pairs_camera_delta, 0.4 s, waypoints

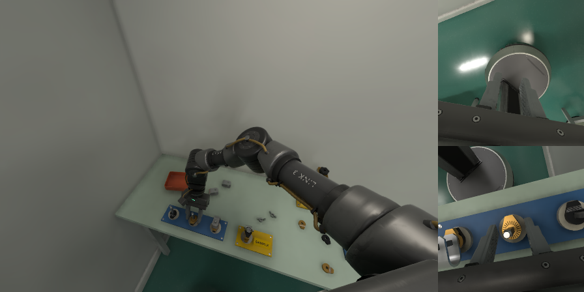R -110 310 710, -13 95 29, -95 -20 22, 42. L -283 541 488, 0 74 67, 74 -45 50, 30. Base. Camera 747, 0 -74 -67

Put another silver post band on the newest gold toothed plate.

R: position x=+3 y=-45 z=-35 rotation rx=+0.8 ry=+2.2 rz=+1.7 | L: position x=+0 y=+0 z=+0
